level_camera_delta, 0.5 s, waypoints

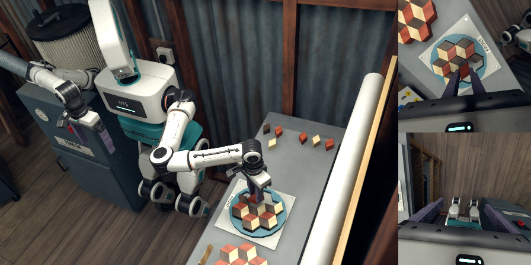R -535 898 864, 0 100 0, -88 0 47, 128. L 29 1112 717, 0 100 0, -54 0 84, 30. Base. Camera 2073, -12 71 69, 99 16 0

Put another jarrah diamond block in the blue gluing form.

R500500500 L499501497500502500491
